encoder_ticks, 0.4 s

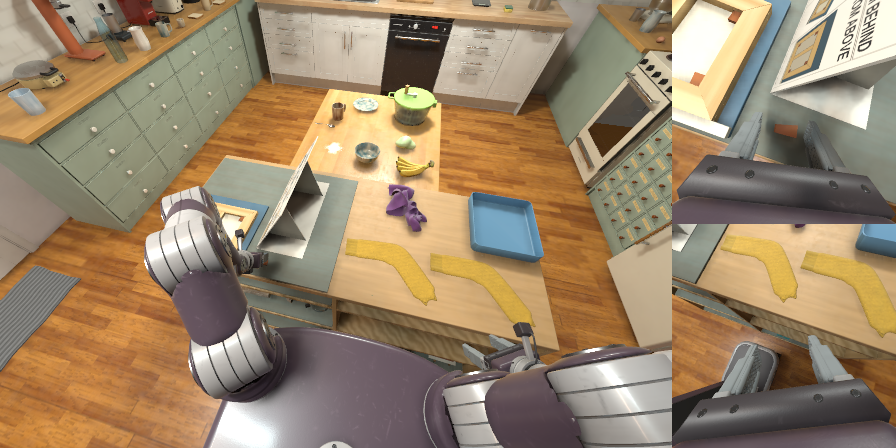R joints 70 20 45 128 101 35 -25, 237 -302 215, 50 27 -82, 49 -87 1, 66. L joints 41 51 51 79 150 36 -1, 415 413 66, 57 11 -81, 18 -98 0, 60. Torso joints 884. Base. Camera 13 17 930, 57 14 -81, 23 -97 0
2839,2278,2565,3500,3199,2447,1767,66,2519,2629,2629,2942,3752,2459,2038,60,884,0,0,2048

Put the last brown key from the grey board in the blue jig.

2839,2278,2565,3500,3199,2447,1768,66,2513,2636,2630,2936,3759,2461,2036,60,884,0,0,2048
